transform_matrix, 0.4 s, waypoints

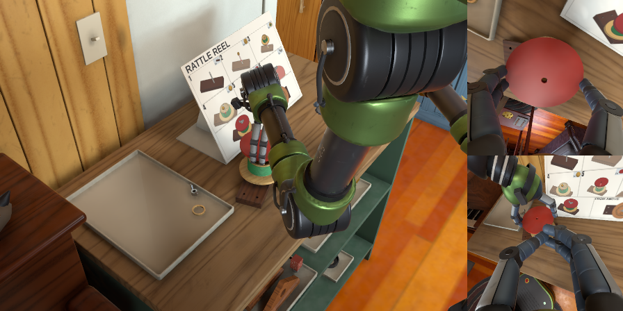R 509 -55 237, 52 64 -57, 70 -70 -13, 0, tips 0 -3 145, 12 5 147, -12 5 146. L 568 69 128, 0 0 -100, 74 -67 0, 111, tips 0 64 146, 12 -64 147, -12 -65 147. Base. Camera -257 569 941, 67 -33 -67, -44 -90 0
right matrix: 0.479 0.704 0.523 0.509 0.330 -0.697 0.636 -0.055 0.813 -0.132 -0.567 0.237; gripper: 0.000; thumb: 0.000 -0.003 0.145; index: 0.012 0.005 0.147; middle: -0.012 0.005 0.146
left matrix: 0.668 0.744 0.000 0.568 0.744 -0.668 0.003 0.069 0.002 -0.002 -1.000 0.128; gripper: 0.111; thumb: 0.000 0.064 0.146; index: 0.012 -0.064 0.147; middle: -0.012 -0.065 0.147
base: 0.000 0.000 0.000

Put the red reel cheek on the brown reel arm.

right matrix: 0.479 0.704 0.524 0.509 0.330 -0.698 0.636 -0.055 0.813 -0.131 -0.567 0.237; thumb: 0.000 -0.002 0.144; index: 0.012 0.003 0.146; middle: -0.012 0.003 0.146
left matrix: 0.668 0.744 0.000 0.568 0.744 -0.668 0.002 0.070 0.001 -0.002 -1.000 0.120; gripper: 0.097; thumb: 0.000 0.052 0.148; index: 0.012 -0.053 0.149; middle: -0.012 -0.053 0.149
